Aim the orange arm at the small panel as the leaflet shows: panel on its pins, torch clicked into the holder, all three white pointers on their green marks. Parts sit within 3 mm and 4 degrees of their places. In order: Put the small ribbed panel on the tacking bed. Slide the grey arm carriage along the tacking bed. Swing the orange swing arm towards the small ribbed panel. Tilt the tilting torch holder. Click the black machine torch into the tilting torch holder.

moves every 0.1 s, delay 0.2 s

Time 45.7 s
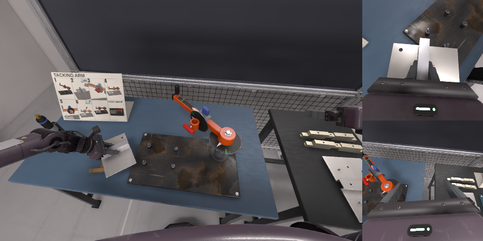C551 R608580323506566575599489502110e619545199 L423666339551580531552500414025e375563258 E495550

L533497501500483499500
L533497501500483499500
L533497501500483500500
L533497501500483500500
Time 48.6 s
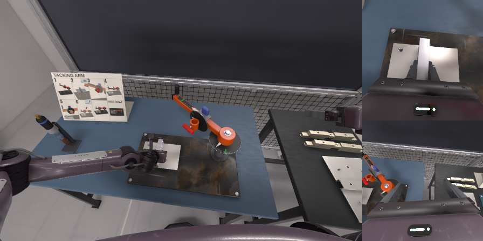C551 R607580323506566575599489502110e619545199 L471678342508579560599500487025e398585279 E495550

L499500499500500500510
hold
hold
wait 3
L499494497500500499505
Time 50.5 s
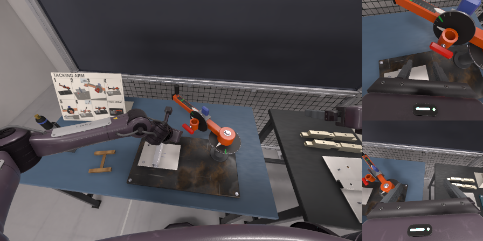C551 R607580323506566575599489502110e619545199 L495645352526579555591500458054e405575289 E495550

L537472522501514500500
L537472523501514500500
L536472523500514500500
L534481521500512500500
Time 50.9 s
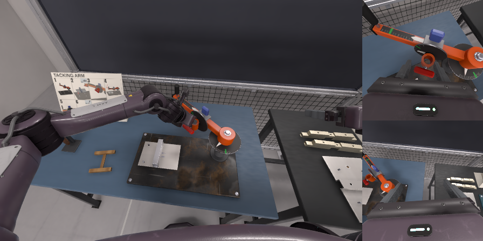C551 R607580323506566575599489501110e619545199 L512633363537579549580500440059e418569297 E495550

L530497518501509500500
L522512515501506499500
L513521511500503499500
L507523506500500500497
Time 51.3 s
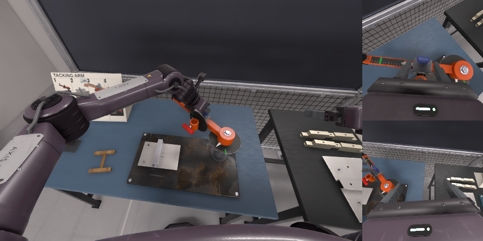C551 R607580323506566575599489501110e618545199 L527626372545579541567500426059e434564302 E495550

L503517503
L501509500501500500460
L500504499501500500460
L499502499500500500460
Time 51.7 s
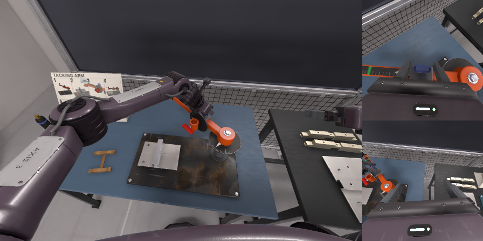C551 R607580323506566575599489501110e618545199 L532635376546579540565500424059e442567301 E495550

L499501499500500500490
L499501499500500500490
L499501499500500500490
hold
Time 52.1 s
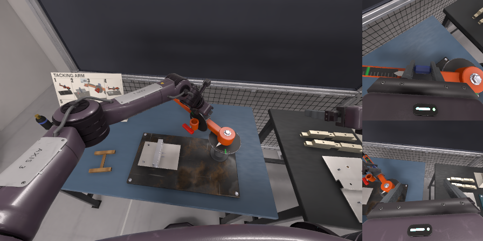C551 R607580323506566575599489501110e618545199 L533636377546579540565500424040e443568302 E495550

hold
hold
L493501505
L487501512
L481501519
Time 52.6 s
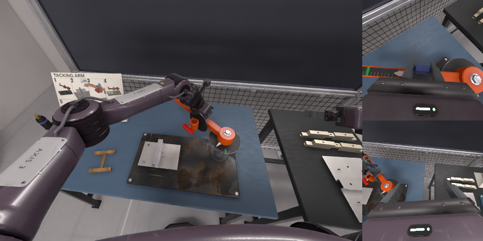C551 R607580323506566575599489502110e619545199 L533636377546579540565500424040e443568302 E495550

L478501523
L476501524
L476501523
L480500518
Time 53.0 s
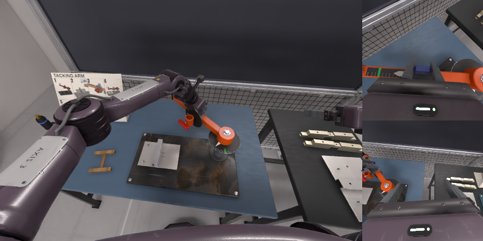C551 R607580324506566575599489501110e618545200 L526636385547579539564500423040e444567303 E495550

L485500512
L490500506
hold
hold
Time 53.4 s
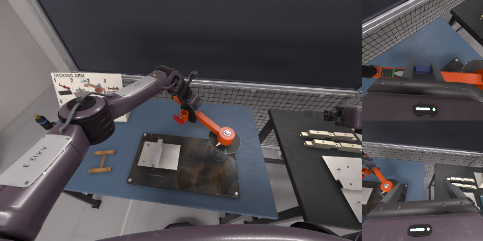C551 R607580323506566575599489502110e618545199 L520636392547579539564500423040e447565302 E495550

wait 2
L498500497
L499501495
L500501495500499500500
hold
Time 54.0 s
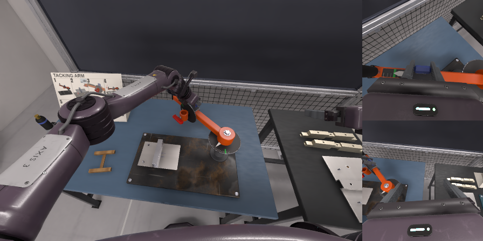C551 R607580323506566575599489502110e618545199 L520636392547579540565500424040e447565302 E495550

hold
hold
hold
hold
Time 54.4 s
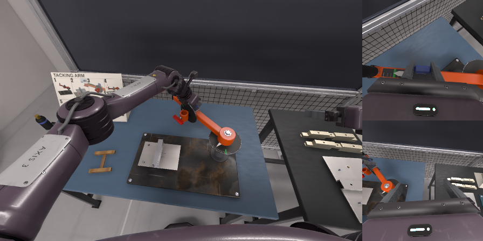C551 R607580323506566575599489502110e618545198 L521636391547579540565500424040e447565302 E495550

L500501496500499500518
hold
hold
hold
L499498498
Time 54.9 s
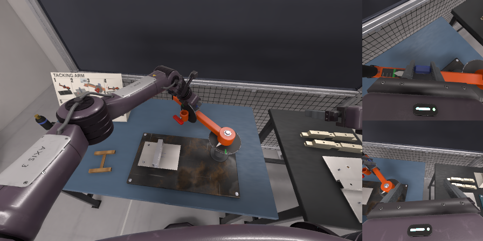C551 R607580323506566575599489502110e618545198 L521636391547579540565500424047e447565302 E495550

hold
L497497498
L495489496
L492479493500500500503
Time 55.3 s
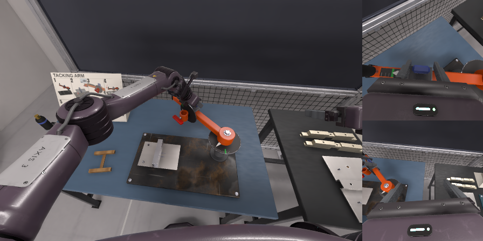C551 R607580323506566575599489502110e618545199 L521637390546579540566500424058e446566302 E495550

L485470493501498499500
L477466496504496497500
L472476504506493495500
L470490514508490493500
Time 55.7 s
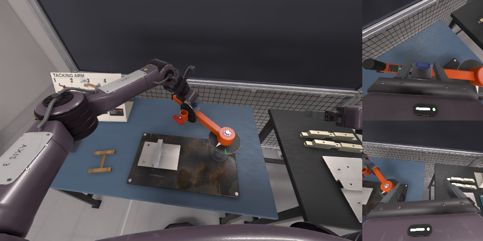C551 R607580323506566575599489502110e618545198 L516626389546578543567501426058e437562302 E495550

L469498519509489492497
L470499520509489492495
L471499520510489492500
L473501520510489493500
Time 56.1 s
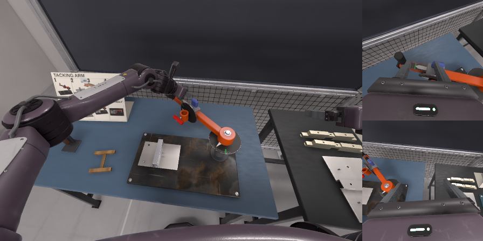C551 R607580323506566575599489502110e619545199 L503622396546567559578501437061e423565299 E495550

L482507522507491494495
L494514525505495496490
L504517523503498498500
L509516519
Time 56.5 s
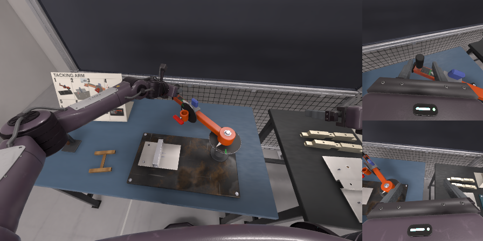C551 R607580323506566575599489502110e619545199 L494624406543555572586500449046e418571296 E495550

L508512513
L504507506500499500460
L501502501500499500460
L500500499500500500468
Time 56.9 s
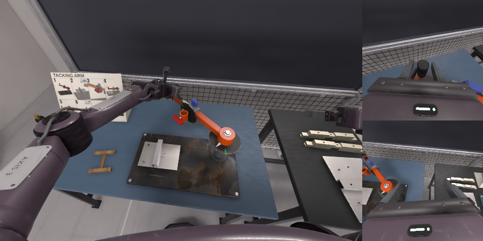C551 R607580323506566575599489502110e618545198 L497631414542553573587500450039e430574298 E495550

hold
hold
hold
hold
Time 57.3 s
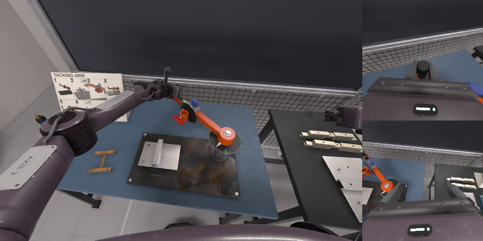C551 R607580323506566575599489501110e619545199 L498632415542553574587500451026e434575299 E495550

hold
hold
L490500491500496500500
L479500482500492500500
L469500470500488500500
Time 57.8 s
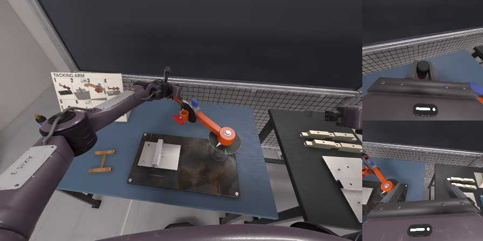C551 R607580323506566575599489502110e618545199 L497632415541553574587500451026e433575299 E495550

L464500462500485500500
L464500457500484500500
L468500456500485500500
L472500455499485500500
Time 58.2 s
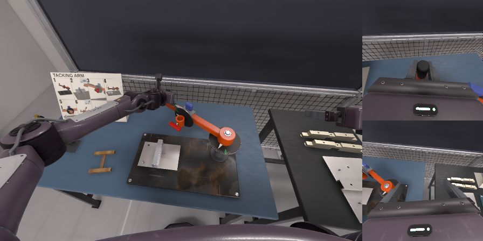C551 R607580323506566575599489502110e619545198 L484632402524553582596500471026e415577292 E495550

L475500454499484500500
L477500452499484500500
L480500450500484500500
L484500452500486500500
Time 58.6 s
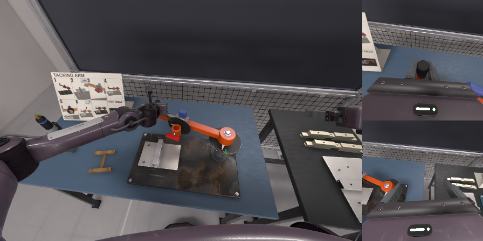C551 R607580323506566575599489502110e619545198 L471632382503553585600500497026e401580283 E495550

L489500457499488500500
L493500468499491500500
L496500480500495500500
L499500490500498500500
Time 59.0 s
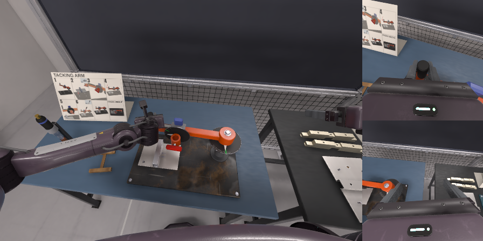C551 R607580323506566575599489502110e619545199 L465632364484553583598500519026e395582278 E495550

hold
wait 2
L500500498
hold
hold
